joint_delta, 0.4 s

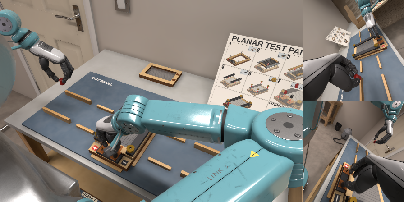R joints 110 37 -107 133 71 -42 30, 351 -25 84, 0 0 -100, 26 96 0, 22, tips 15 29 124, 24 66 126, 6 66 125. L joints 119 73 -101 115 111 -60 -21, 453 258 170, 0 0 -100, -50 87 0, 12, tips 16 -36 122, 24 -63 124, 5 -62 124. Torso joints 267. Base. Camera 64 -313 614, 66 35 -67, 47 -88 0

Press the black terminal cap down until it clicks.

R484524488514474504495501t500499500i500500500m500500500 L500500500500500500500499t500500500i500500500m500500500 B500500500
